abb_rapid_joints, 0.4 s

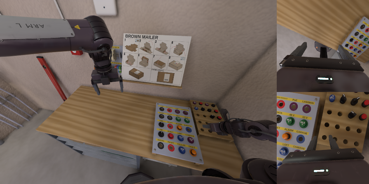R joints 58 111 -100 111 -19 -4 -88, 343 -542 125, 48 -5 -87, -10 -99 0, 40. L joints 131 13 -120 86 -75 41 157, 513 65 401, 0 0 -100, 0 -100 0, 110. Torso joints 869. Base. Camera 135 -18 734, 71 -13 -69, -18 -98 0
T_ROB_R: MoveAbsJ [57.9,111.4,-100.2,111.3,-19.2,-4.3,-88.2], vmax, fine, tool0;
T_ROB_R: g_MoveTo 40.4;
T_ROB_L: MoveAbsJ [131.5,13.4,-119.7,85.7,-75.4,41.2,156.9], vmax, fine, tool0;
T_ROB_L: g_MoveTo 110.0;
Set_torso [868.7];
Set_base [0.0,0.0,0.0];

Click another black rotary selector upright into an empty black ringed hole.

T_ROB_R: MoveAbsJ [59.4,104.0,-96.0,99.9,-27.8,-7.3,-72.4], vmax, fine, tool0;
